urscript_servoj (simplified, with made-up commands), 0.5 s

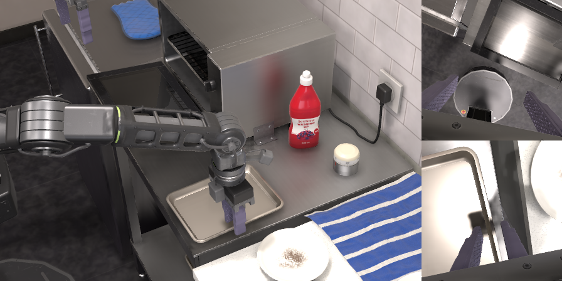R joints 62 41 38 69 -43 67 -13, 495 -583 897, 5 0 -100, -14 -99 -1, 32. L joints -59 26 -35 87 -4 80 27, 462 18 1123, 0 0 -100, 0 -100 0, 110. Torso joints 565. Camera -117 -1441 2030, 42 64 -65, 81 -59 -5
right: servoj([1.0809, 0.7135, 0.6708, 1.2087, -0.7472, 1.1730, -0.2190])
right: rq_move(181)
left: servoj([-1.0321, 0.4458, -0.6035, 1.5201, -0.0665, 1.4040, 0.4719])
left: rq_move(0)
set_torso([0.565])

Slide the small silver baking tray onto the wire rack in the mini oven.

right: servoj([1.0805, 0.7269, 0.6604, 1.2145, -0.7550, 1.1501, -0.2155])
